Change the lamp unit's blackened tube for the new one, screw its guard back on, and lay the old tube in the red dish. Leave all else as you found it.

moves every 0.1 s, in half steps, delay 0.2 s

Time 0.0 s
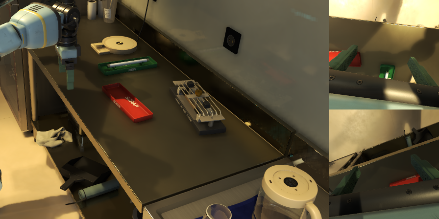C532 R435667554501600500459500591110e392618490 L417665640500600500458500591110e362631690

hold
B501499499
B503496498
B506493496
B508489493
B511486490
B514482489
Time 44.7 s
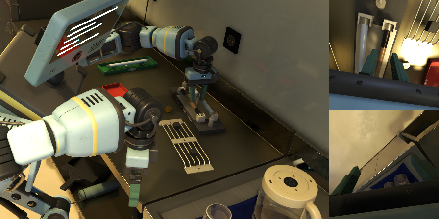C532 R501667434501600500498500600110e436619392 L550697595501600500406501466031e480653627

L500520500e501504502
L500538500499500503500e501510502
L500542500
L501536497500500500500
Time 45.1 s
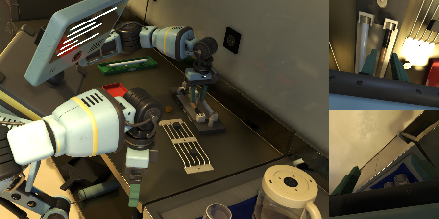C532 R501667434501600500498500600110e436618392 L550700596500600501406501466031e480654627

L499524498
L498516501
hold
hold
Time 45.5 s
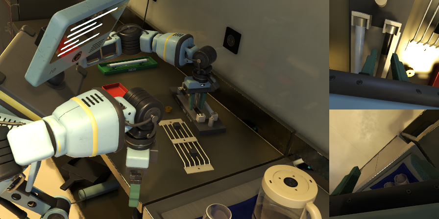C532 R501667434501600500498500600110e436619392 L550707595500600500406500466031e480656628

L502500499500500500482
hold
L500500500
hold
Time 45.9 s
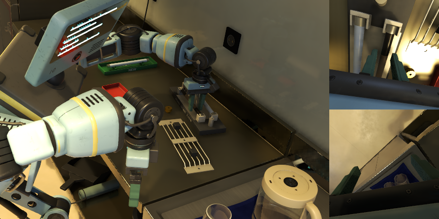C532 R501667434501600500498500600110e436619392 L550708596500600500406500466023e480657628

L500496500
L500484500
L498468501
L492454502
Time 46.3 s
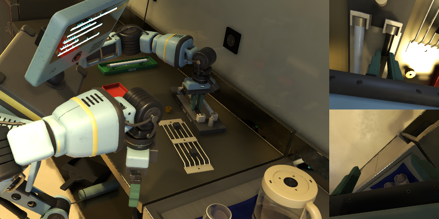C532 R501667434501600500498500600110e436619392 L550707596500600500406500466016e480656628

L478450501500498500500
L448466502500494500500
L418490504500492500500
L404506507500488500500e438500566
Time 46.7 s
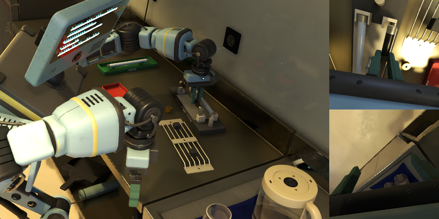C532 R501667434501600500498500600110e436619392 L546697596500600500407500464016e477652631

L399516505500484500500e436506562
L399518505499484503500e439510554
L400520506499484503500e439516550
L400520506501484502500e438516546
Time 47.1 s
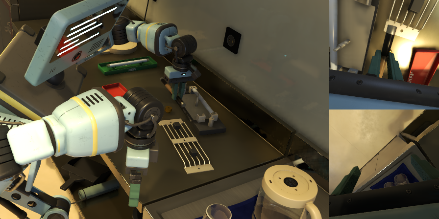C532 R501667434501600500498500600110e436619392 L525699597501600500410501455016e463654645

L399520505501486502500e438518542
L401520504499486503500e436518538
L408518505499488503500e440518532
L427514505e453512522
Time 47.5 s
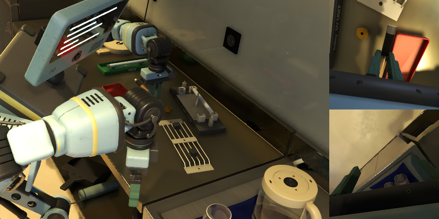C532 R501667434501600500498500600110e436619392 L506703598501600501415501447016e453656652

L451510503500498500500e465512516
L476506500e484508508
hold
hold
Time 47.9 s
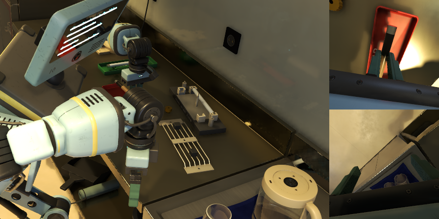C532 R500667434501600500498500600110e436618392 L490706599501600500418501442016e442660658

L508500488
L514500478
L516500477501500502500
L513500481
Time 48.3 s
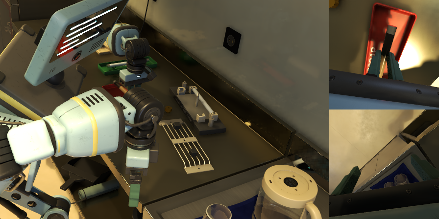C532 R501667434501600500498500600110e436618392 L490706598500600500418500442016e442660657

L508500488
hold
hold
hold
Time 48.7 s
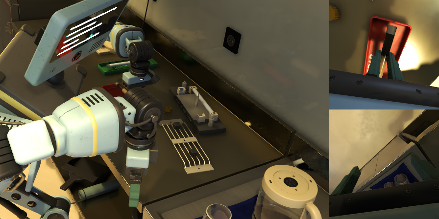C532 R501667434501600500498500600110e436618392 L492706593499600501418500442016e448658655

hold
L489512514
L479526527497500499500
L479534525
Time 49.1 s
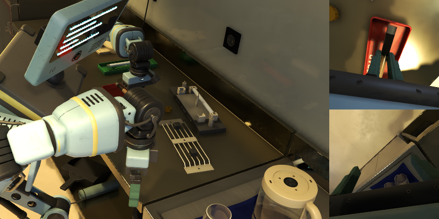C532 R501667434501600500498500600110e436618392 L492706594500600501418500442016e446659656

L488536517
L494530507
L499516503500500500512
L500506500
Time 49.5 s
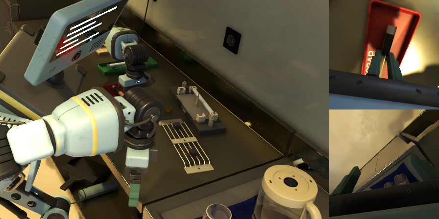C532 R501667434501600500498500600110e436618392 L489714598500600499419500442016e440663659

hold
hold
L500496500
L500478500
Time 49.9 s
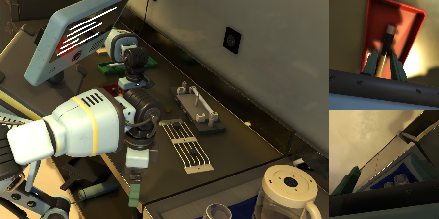C532 R501667434501600500498500600110e436618392 L488715599500600499419499442028e440663659

L501460506
L499460531502494499500
L498466563502488499505
L498478587500474500500
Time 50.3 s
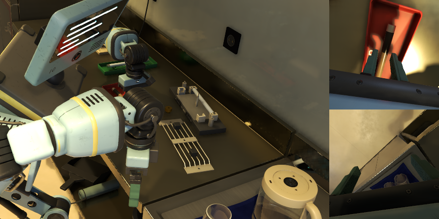C532 R501667434501600500498500600110e436618392 L489711599500600499419500442028e440662659

L498488602500460500500
L498494606500448500500
L498496606500442500500
L498496606501440502500
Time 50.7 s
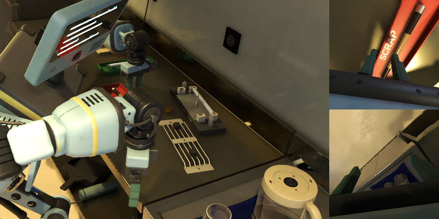C532 R501667434501600500498500600110e436618392 L488705617500600500431500427033e428666662

L497494609501440502500
L499494608502440499500
L499496608502440499500
L499494608502440499500
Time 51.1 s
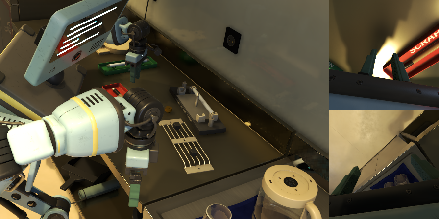C532 R501667434501600500498500600110e436618392 L487704640500600499470499405033e417669663

L498494606502442499500
L498496606503442501500
L498494606503442501500
L499494604502452499500
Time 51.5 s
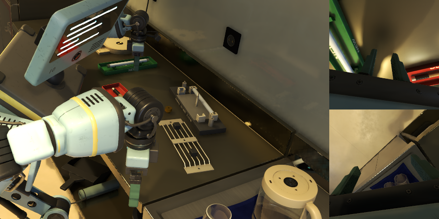C532 R501667434501600500498500600110e436618392 L486703667500600499521499402033e413670663

L502494600502466499500
L502496581502480499500
L503498554502492499500
L503498525
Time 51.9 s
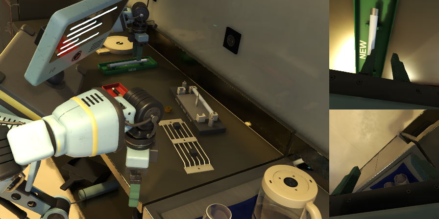C532 R501667434501600500498500600110e436618392 L486702689500600499551499414033e417669663

L502498508
hold
L502500499
hold
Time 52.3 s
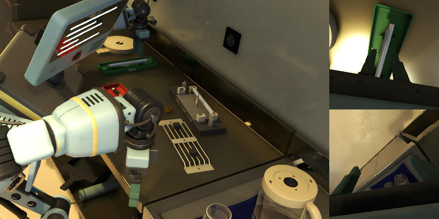C532 R501667434501600500498500600110e436618392 L486702694500600500552500415033e419668663

hold
hold
L502500499
hold
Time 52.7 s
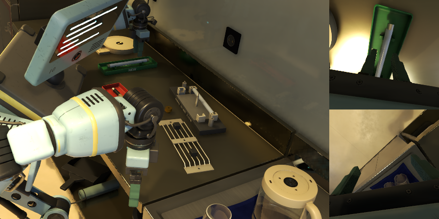C532 R501667434501600500498500600110e436618392 L486702694501600500552500415033e419668663

hold
hold
L499520498
L499540498
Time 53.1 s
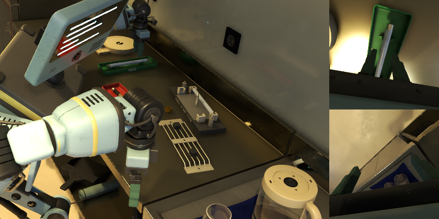C532 R501667434501600500498500600110e436618392 L486702694501600500552500415033e419668663

L497544499
L499538498
L500526500
L500514500498500501480
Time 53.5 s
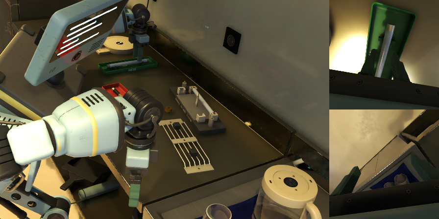C532 R501667434501600500498500600110e436618392 L486709694500600500552500415033e417670663

L500506500
L500502500
hold
L500498500
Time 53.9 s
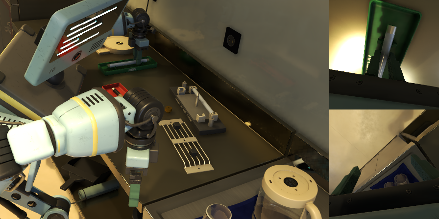C532 R501667434501600500498500600110e436618392 L486712694500600499552499415016e417670663

L500482500
L503464497
L514458478500502500500
L531460453500506500500
